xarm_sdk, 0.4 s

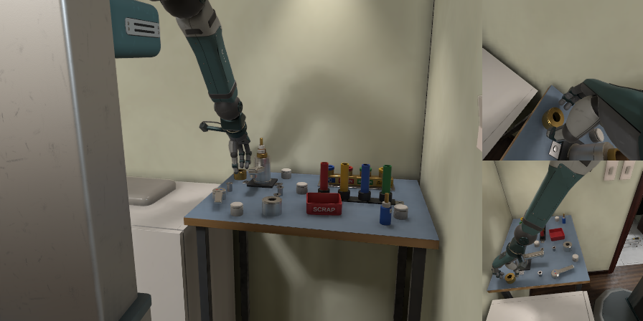R 740 -88 889, 1 0 -100, 99 -15 1, 51, tips 15 14 124, 21 79 125, 4 79 125. Base. Camera -522 -373 1231, 95 21 -24, 21 -98 -3
arm.set_servo_cartesian([739.8, -87.8, 888.8, 179.7, 0.0, 81.3])
arm.set_gripper_position(448)
arm.move_thumb(14.6, 13.7, 124.3)
arm.move_index(21.1, 79.4, 125.4)
arm.move_middle(3.7, 79.3, 125.4)
base.move(0.0, 0.0, 0.0)

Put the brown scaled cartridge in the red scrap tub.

arm.set_servo_cartesian([736.1, -95.0, 973.9, 179.9, 0.1, 80.7])
arm.move_thumb(14.7, 13.8, 124.4)
arm.move_index(21.1, 80.3, 125.9)
arm.move_middle(3.8, 79.8, 125.4)
base.move(0.1, 0.0, 0.0)
